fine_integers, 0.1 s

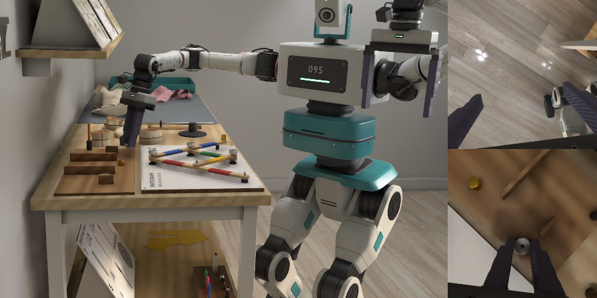R 467 -479 46, 26 -3 -97, -9 -100 0, 25. L 426 370 273, 0 0 -100, 0 -100 0, 128. Base. Camera 1542 821 452, -74 -62 -24, -65 76 3
46735,-47880,4599,30975,-1376,4117,2462,42615,37010,27291,31410,26,11,12800,0,0,0

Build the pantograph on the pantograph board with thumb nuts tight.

46775,-43030,5761,31229,3397,4138,0,42627,37004,27285,31411,24,11,12800,0,-5,-4
